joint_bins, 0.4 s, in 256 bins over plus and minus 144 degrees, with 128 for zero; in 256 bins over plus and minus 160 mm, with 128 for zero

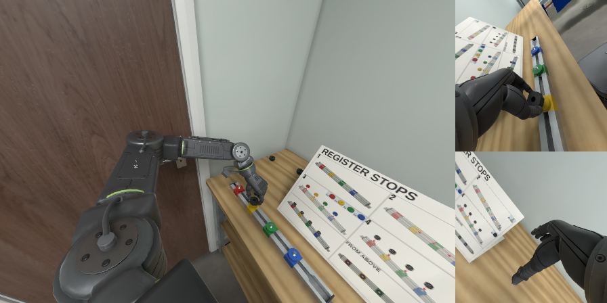R joints 155 74 -126 124 -89 78 -132, 436 -295 312, 0 0 -100, 100 0 0, 81, tips 13 -10 103, 18 89 104, 3 90 105, -11 90 102, -24 88 86. L joints 85 70 -98 104 119 -57 -64, 448 255 63, 0 -1 -100, -9 100 0, 16, tips 13 -18 105, 12 -57 106, 5 -37 53, -8 -35 47, -18 -35 43. Torso joints 681. Base. Camera 115 63 548, 58 59 -57, 71 -70 0

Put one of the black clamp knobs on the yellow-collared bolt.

128 128 128 128 128 128 128 255 128 128 128 128 128 128 128 128 128 128 128 128 128 128 128 128 128 128 128 128 128 128 5 128 125 127 128 131 127 128 128 128 128 128 128 128 128 128 128 128 128 128
